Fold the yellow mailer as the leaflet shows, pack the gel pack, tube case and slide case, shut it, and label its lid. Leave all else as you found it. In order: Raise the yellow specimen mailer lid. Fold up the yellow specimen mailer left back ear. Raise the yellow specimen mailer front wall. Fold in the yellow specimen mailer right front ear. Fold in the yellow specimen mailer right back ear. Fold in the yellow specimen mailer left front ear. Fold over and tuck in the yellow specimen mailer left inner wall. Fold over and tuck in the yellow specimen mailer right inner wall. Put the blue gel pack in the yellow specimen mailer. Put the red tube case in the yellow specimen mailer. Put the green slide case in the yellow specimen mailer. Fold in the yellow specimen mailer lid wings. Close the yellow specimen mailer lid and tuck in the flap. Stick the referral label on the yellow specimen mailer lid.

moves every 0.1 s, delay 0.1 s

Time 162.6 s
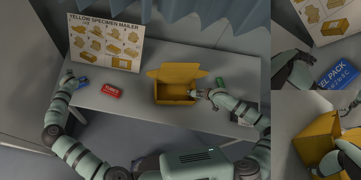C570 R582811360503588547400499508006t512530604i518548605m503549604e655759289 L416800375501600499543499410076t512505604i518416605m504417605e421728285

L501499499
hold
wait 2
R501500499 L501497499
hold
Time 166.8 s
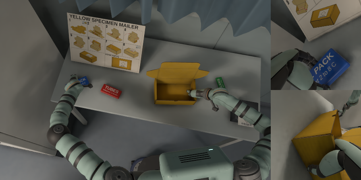C570 R583812360503588547400499508005t513530604i518548605m504548603e656759289 L419810374500600501543501410053t512492604i518427605m503426605e423733285

L539463492499503500500e498478498
L545474492499505500500e501483501
R501500499 L549484491500506500500e503491504
L553490490500506500500e506495508
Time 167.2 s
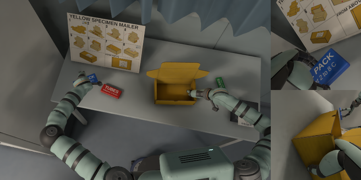C570 R583812360503588547400499508005t513531604i518548605m504548603e656759289 L435795371499600500539501408053t512492604i518427605m503426605e421723283

L555492489500507500500
L556494489500508499500
L556495490499508499500
L555494490499507500500
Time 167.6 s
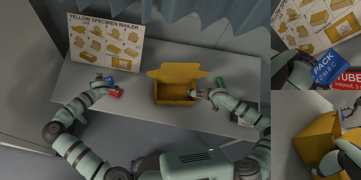C570 R583812360503588547400499508005t513531604i518548605m504548603e655759289 L459792366499600501529501404053t512492604i518427605m503426605e423722287

L555494490500507500500
L554495490500508500500t502483498i499510500
L554495490500508500500e523501522
L555495489500507500500e526500523
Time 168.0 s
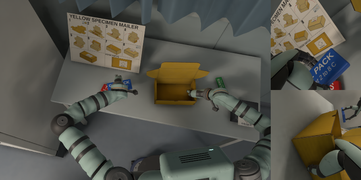C570 R583812360503588547400499508005t513531604i518548605m504548603e656759289 L486790362499600501516501401053t513492604i518427605m503426605e433723298

L555495490500507499500e529502523
L555495493500506499500
L555496495500506500500
L555497497500505500500
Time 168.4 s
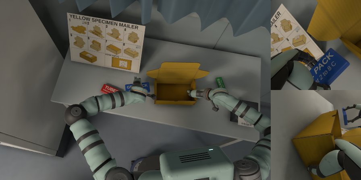C570 R583812360503588547400498508005t513531604i518548605m504548603e656759289 L507789358499600501508501400053t513492604i517426605m503426606e443724305

L555498499500504500500
L555499501500503499500
L554500502500503499500
L553501503500503500500e549505510
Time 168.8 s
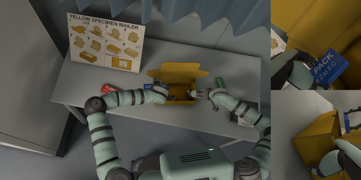C570 R583812360502588547400498508005t513531604i518548605m504548603e656759289 L534789358499600500501500400053t513492604i517426605m503426606e468727315

L549505503e548507506
L537516501501502499500e538515502
L524529499
L511537499t499484498
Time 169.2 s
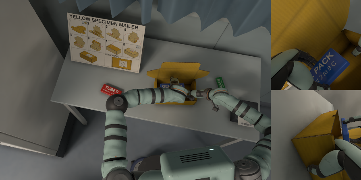C570 R583812360502588547400498508005t513531604i518548605m504548603e656759289 L554795359499600500498500400053t513492604i517426605m503426606e485733316

L503539499
L499533500
L498524502
L498512501
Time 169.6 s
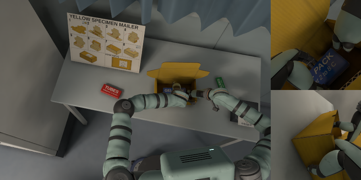C570 R583812360502588547400498508005t513530604i518548605m504548603e656759289 L556809359499600500498500400053t512492604i517426605m503426606e488741314

L498503500t501488499i500508500m500505499
Lt500496500i500502500m500501500
Rt504512496 Lt501500500i500499500m500499500
Lt500501500i500498500m500498500
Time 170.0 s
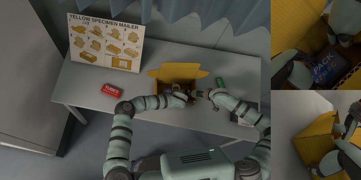C570 R583812360502588547400498508005t513530604i518548605m504548603e656759289 L556813360500600501498501400054t512493604i517426605m503426605e488744314

hold
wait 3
Lm500501500
L498499499m500502500
L497499500
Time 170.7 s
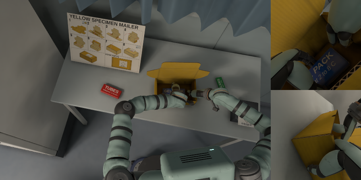C570 R583812360502588547400498508005t513530604i518548605m504548603e656759289 L556813360500600500498500400057t512494604i517425605m503424605e488744314

Lt500499500
Li500501500
Li500502500m500501501
Lt499498500
L499490497t499500500i500499500m500499501
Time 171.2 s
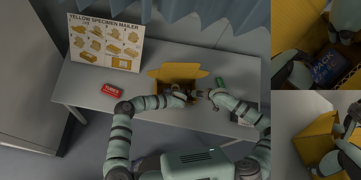C570 R583812360502588547400498508005t513530604i518548605m504548603e656759289 L556813360500600501498501400056t512494604i517425605m503426605e488744314

L499474494t499501500e496483504
L499459494i500498500m500498500e494473506
L498452495t500503500
L490457496500501500500t501503500m500499499
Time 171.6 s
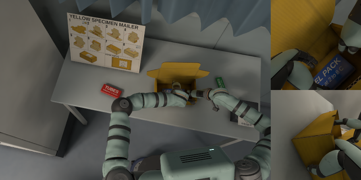C570 R583812360502588547400498508005t513530604i518548605m504548603e656759289 L555798358500600501498501400059t512495604i517424605m503424606e485734316

L474469498499502500500t501503500
L460481499499503500500i500499500m500499499
L450488500500504500500
L445493500500504500500t500501500
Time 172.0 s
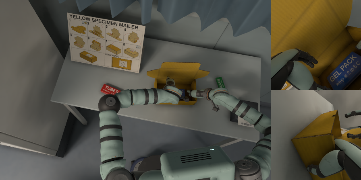C570 R583812360502588547400498508005t513530604i518548605m504548603e656759289 L543789358500600501494501400062t512498604i517423605m503423605e473728316

L444495500499504501500
L444496500499505501500t500502500i500499500m500499500e453493481
L445497501500506500500t500501500e454493477
L445498502500507500500t500501500i500499500m500499500
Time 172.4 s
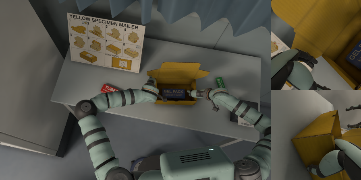C570 R583812360502588547400498508005t513530604i518547605m504548603e656759289 L518787358499600501486501401064t512499604i518422605m503422605e450725309

L444500502500507500500
L444502502499508500500t500501500i500499500m500499500
L445503503499509500500
L446503504500509501500t500501500i500499500m500499500
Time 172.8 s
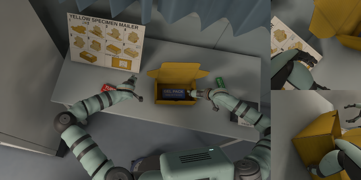C570 R583812360502588547400498508005t513530604i518547605m504548603e656759289 L494788360500600500475500403066t512500604i518422605m503421605e432724296

L446504504500509501500
L450507504500509500500t500501500i500499500m500499500
L458511503500508500500
L472518501500505500500t500501500i500499500m500499500e497505496
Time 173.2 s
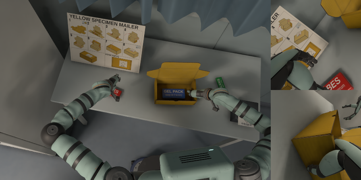C570 R583812360503588547400499508005t513530604i518547605m504548603e656759289 L471791362500600500462500408067t512501604i518421605m503421605e422722285

L487526500i500499500
L496522500500501501500
L500510499
L501501499
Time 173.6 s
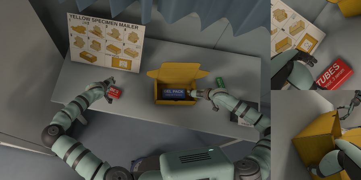C570 R583812360503588547400499508005t513530604i518547605m504548603e656758289 L465801362500600500459500409069t512502604i518420605m503420605e421726284

hold
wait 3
L502498499
hold
hold
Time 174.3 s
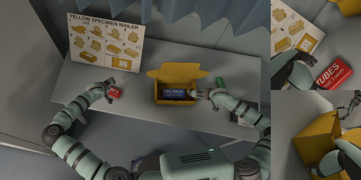C570 R583812360503588547400499508005t513530604i518547605m504548603e656758289 L466801362499600500459500409069t512502604i518420605m503420605e421726284

hold
L501509499t501499500i500501500
L501519499501499499500t501497500i500502500m500502500
L500520500t501496500
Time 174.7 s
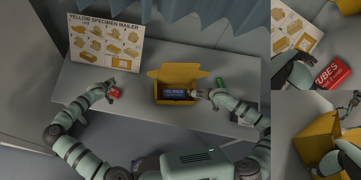C570 R583812360503588547400499508005t513530604i518547605m504548603e656758289 L466804362500600500459500409068t512501604i518420605m503420605e422727285

L500517500500499500500t500491501i500505501m500504500
L501515499t500498500i500503500
L500512499t500494500i500503500
L500507499t500502499i500499499
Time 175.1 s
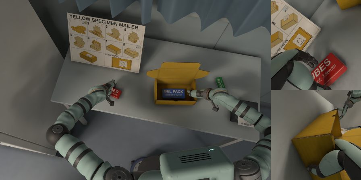C570 R583812360503588547400499508005t513530604i518547605m504548603e656758289 L466812363500600500460500408058t513495605i518425606m503424605e423733286

Lt500502500i500500499
hold
Lt500499500i500503500m500503500
Lt500494500m500501500
Lt500498500i500504500m500502500
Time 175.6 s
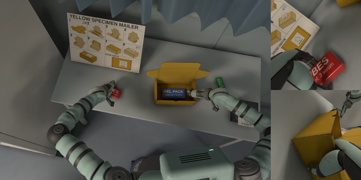C570 R583812360503588547400499508005t513530604i518547605m504548603e656758289 L466813363500600500460500408058t513496604i518426605m503425605e423734286

Lt500498500i500503500
Lt500493500i500506500m500504500
Lt500497500i500503500m500505500
Lt500495500i500504500m500502500
Lt500490499i500508500m500503500
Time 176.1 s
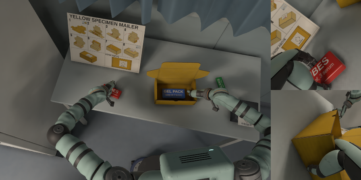C570 R583812360503588547400499508005t513530604i518547605m504548603e656758289 L466813363500600500460500408048t513491605i518430605m503429605e423734286

Lt501485498i500511499m500504499
Lt501485498
Lt501483497i500513498m500506499
hold
hold
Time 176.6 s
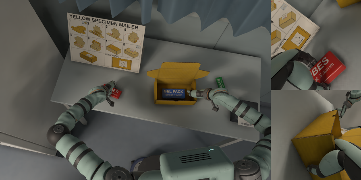C570 R583812360503588547400499508005t513530604i518547605m504548603e656758289 L466813363500600500460500408045t513489604i518432605m503431605e423734286

hold
L507478498
L515458497
Rt502511496 L522456496500498500500
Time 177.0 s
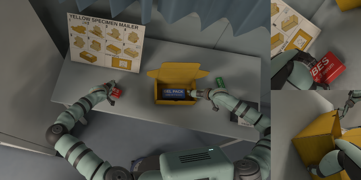C570 R583812360503588547400499508005t513530604i518547605m504548603e656758289 L469804362500600500460500408045t513489604i518432605m503431605e422729285

L528463496500496500500
L536474495500493500500
L543483494500491500500e515497519
L548487494500489500500
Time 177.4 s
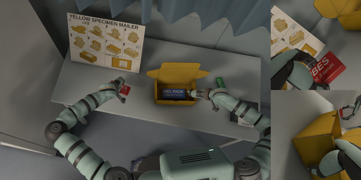C570 R583812360503588547400499508005t513530604i518547605m504548603e656759289 L482793361500600501468500405045t512489604i518432605m503431605e424726288

L551490494500489500500
L551491494500489499500t502483498
L551492495500490499500
L551493497500492500500
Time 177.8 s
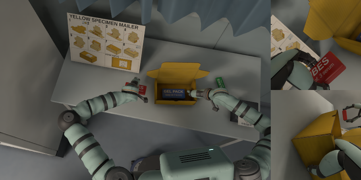C570 R583812360503588547400498508005t513530604i518547605m504548603e656759289 L507789358500600500485500401045t513489604i518432605m503431605e438727302

L550495498500493500500e543501526
L550496500500495500500e545500523
L551497502500497500500e547502520
L551498502500498499500
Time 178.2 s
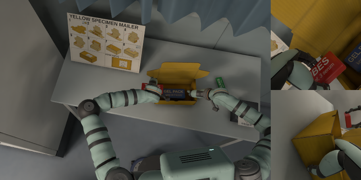C570 R583812360502588547400498508005t513530604i518547605m504548603e656758289 L527788358500600500493500400045t513489604i518432605m503431605e453727310

L550498502501498499500
L548500503501498500500
L544504502
L531516500
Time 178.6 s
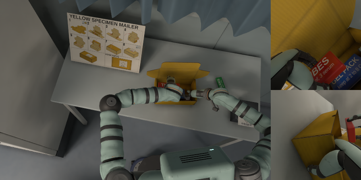C570 R583812360502588547400498508005t513530604i518547605m504548603e656759289 L551789360499600500496500400045t513489604i518432605m503431605e479730316

L517528499501499499500
L506533499
L501533499e508520497
L500527500
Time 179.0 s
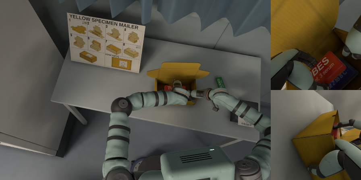C570 R583812360502588547400498508005t513530604i518547605m504548603e656759289 L556803360500600500497500400045t513489604i518432605m503431605e486739315

Rt503512496 L501519500
L500509500t502486498i499510499m500503500
L500502499t502490499i499508500m500502500
Lt501496500i500503500m500501500
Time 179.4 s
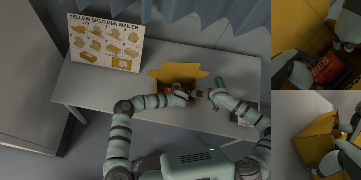C570 R583812360502588547400498508005t513530604i518547605m504548603e656759289 L557809360500600501497501400045t513489604i518432605m503431605e487742314

Lt500501500i501500500m500499500
Lt500501500i501499500
Lt500501500i500499500m500498500
L499499499i500499500m500499500
hold
Lm500501500
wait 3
L498499499
hold
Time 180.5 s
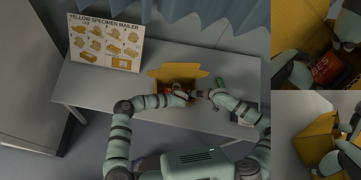C570 R583812360502588547400498508005t513530604i518547605m504548603e656759289 L557809360500600501497501400049t513492605i518430605m503429605e487742314

hold
L499498499
hold
hold
R499498499
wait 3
R499499499t503510497i500496499m500496499 L499483499t500502500i500499500m500499500
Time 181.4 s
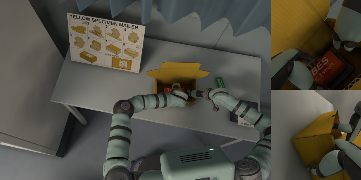C570 R583812360502588547400498508005t513530604i518547605m504548603e656759289 L556809360500600501497501400049t513492605i518430605m503430605e487742314

Rt502507498i500498499m500498499 L499466499t500500499i500501500m500501500
Rt501502500i500499500m500499500 L497458499500502500500t500501500i500500499
Rt499500500i499500500m500500499 L495458498501505501500t500497500i499502500m500502500
R499498499t500499500i500501500m500501500 L488469495502513503500t500494500i499503500
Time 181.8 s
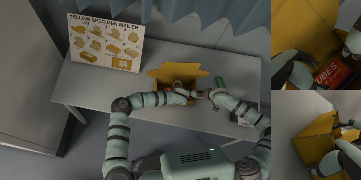C570 R583811360502588547400498508006t513529604i518548605m504549604e656759289 L556795360500600501495501400050t513492604i518430605m503430605e483733316

Rt500501500i500499500m500499500 L481482492504522505500t500497500m500502500
R499496498t501500500i500500499m500500499 L476489491505527505500t500495500i500503500e462491496
R499493497t500499500i500502500m500502500 L474493490506529505500t500489499i500508500m500505500e460492494
R499490497t500493499i500510499m500509500 L474495489506530506500t499500500i501500500m500501500
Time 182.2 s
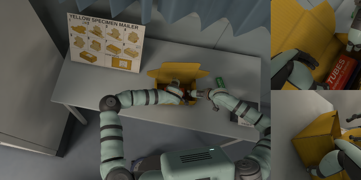C570 R583811360502588547400498508008t513528605i518548605m504549604e656758289 L549788358495600508467506406043t513488604i517433605m503432605e471729315

R500487496t500497499i500505500m500504501 L474497489505531506500t500493499i500505499m500503499
R499478495t500493500i500508500m500508501 L473496489505531506500t500502500i500501500m500502500
R498470494t500497500i500503500m500503501 L473496489506531506500t500497500i500503500m500501500
R500462493t500493501i500506501m500507501 L473495489506531505500t501490499i500507500m500504500
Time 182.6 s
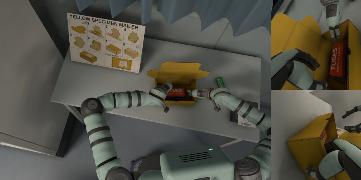C570 R583805359502588547400498508019t513524604i518555605m504555604e658755289 L537786354493598520427508432033t513482604i518438605m503435605e454726311

R504459492500499500500t500497500i500502500m500502500 L474497490505531505500t500498500i500503500m500504500e477479486
R514466493499498500500t500494500i500505500m500505500 L482505496505531506500m500504500e490479493
R527477495498496500500t500498500i500502500m500501500 L492515503506529506500t500498500i500502500m500501500e505486502
R538490500498494500500t500495500i500505500m500505500 L501524510505523504500t500491498i500506499m500502499e515500509
